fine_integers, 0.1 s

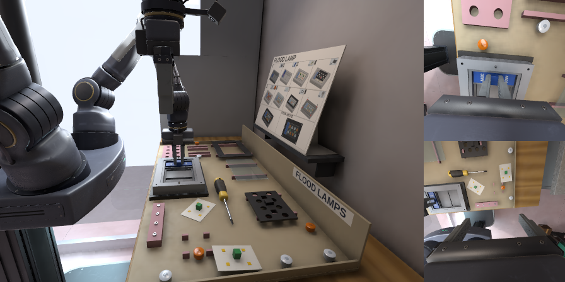R 351 -275 316, 0 0 -100, 0 -100 0, 110. L 367 82 51, 0 0 -100, 100 0 0, 15. Base. Camera 369 -672 365, 15 94 -30, 99 -15 2
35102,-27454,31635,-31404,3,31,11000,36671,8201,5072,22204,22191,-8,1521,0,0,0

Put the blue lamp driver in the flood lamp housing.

35089,-27467,31635,-31405,2,25,11000,36670,8215,4621,22206,22193,-9,1026,-1,-4,-1
